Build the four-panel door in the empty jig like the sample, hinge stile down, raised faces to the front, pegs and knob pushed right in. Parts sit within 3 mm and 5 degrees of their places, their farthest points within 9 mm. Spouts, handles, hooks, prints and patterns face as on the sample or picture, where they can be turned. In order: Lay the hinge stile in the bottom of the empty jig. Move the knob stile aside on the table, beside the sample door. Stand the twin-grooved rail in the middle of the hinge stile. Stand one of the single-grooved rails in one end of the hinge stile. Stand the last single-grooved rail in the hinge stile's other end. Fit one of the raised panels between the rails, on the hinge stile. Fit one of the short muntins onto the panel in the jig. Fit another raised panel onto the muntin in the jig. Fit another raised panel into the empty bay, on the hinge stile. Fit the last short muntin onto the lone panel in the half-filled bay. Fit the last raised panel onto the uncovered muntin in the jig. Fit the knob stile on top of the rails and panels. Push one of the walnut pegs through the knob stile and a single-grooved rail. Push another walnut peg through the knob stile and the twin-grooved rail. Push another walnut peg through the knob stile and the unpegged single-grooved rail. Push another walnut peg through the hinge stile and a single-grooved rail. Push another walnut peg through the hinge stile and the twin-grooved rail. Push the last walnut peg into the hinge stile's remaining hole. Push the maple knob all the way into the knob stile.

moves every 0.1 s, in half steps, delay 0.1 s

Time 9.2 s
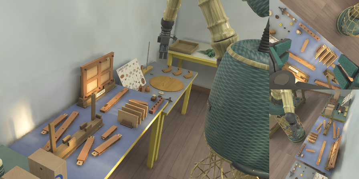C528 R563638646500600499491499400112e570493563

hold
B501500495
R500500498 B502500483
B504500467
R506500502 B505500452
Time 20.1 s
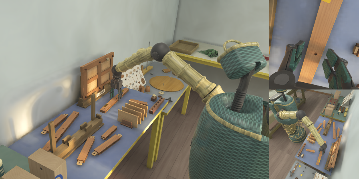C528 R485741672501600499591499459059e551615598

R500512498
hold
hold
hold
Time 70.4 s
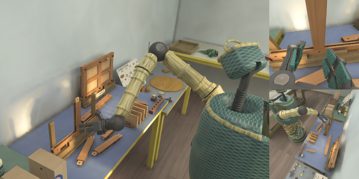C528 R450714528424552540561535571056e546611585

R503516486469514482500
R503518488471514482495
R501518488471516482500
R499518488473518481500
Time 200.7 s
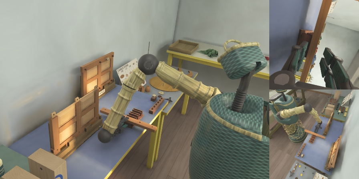C528 R504733578545515588506401514044e530620556

hold
hold
R502500502
R504500506
R507502512
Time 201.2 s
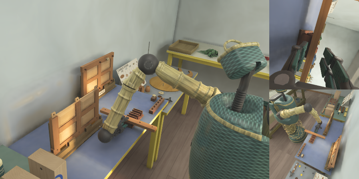C528 R504733578545516588506401514044e530620556

R509504520
R511504521
R511502521
R509502516
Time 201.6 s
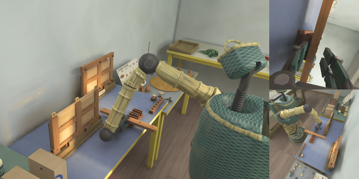C528 R506734582545516588506401514044e531620559

R504502508
hold
R500500500
hold
hold
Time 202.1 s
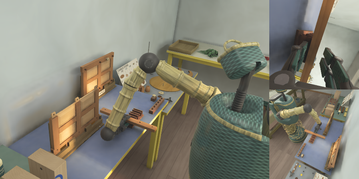C528 R507735584545516588506401514044e531619560

R500498500500502500464
hold
R500500500500500500500
hold
hold
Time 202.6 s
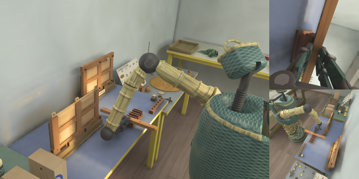C528 R507734584546516588506401514020e531619560

hold
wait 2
R500496500
R500488500
R504472498
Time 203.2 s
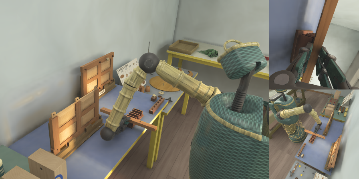C528 R507734584546516588506401514020e531619560

R510460493496500498500
R529454480486498495500
R550454465475496489500
R556448455469494488500e552416507
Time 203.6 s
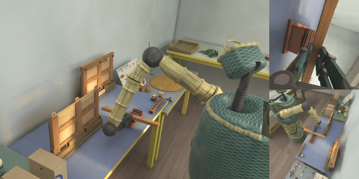C528 R511726581545521587503403522020e536611562

R547442449465494488500e558408491
R535436446465492488500e562416505
R523430447467492488500
R507428450467490490500
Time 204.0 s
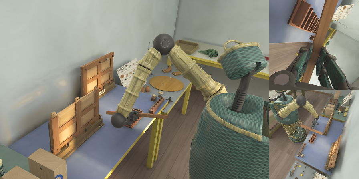C528 R521713570542539582492412546020e548592563

R493426448467488490500
R483424449467488490500
R473424453467486490500
R466426458467484490500
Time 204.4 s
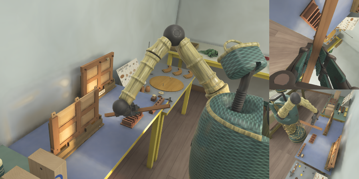C528 R519697559538556574481427565020e561581570

R460428458468484492500
R452430461470484494500
R448432463470482494500
R444434465470480494500
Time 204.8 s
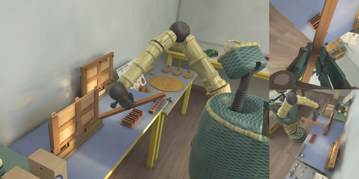C528 R509682550533570563467446577020e569577578

R440436467470478496500
R436440469470478498500
R434442471472478498500
R430446474472478500500
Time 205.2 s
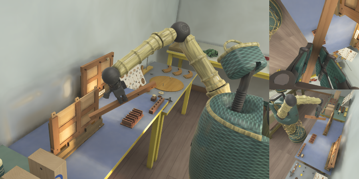C528 R496668543526583550452466581020e571579583

R426450474472476500500
R423452476472476502500
R421456478472476504500
R417462482474474503500
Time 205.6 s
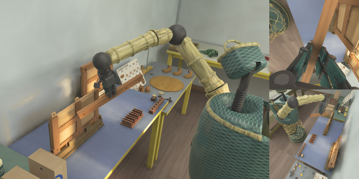C528 R480657538519592535438483577020e567584585

R415468487476474503500
R411478491474474505500
R408486495474472507500
R408498503476472509500
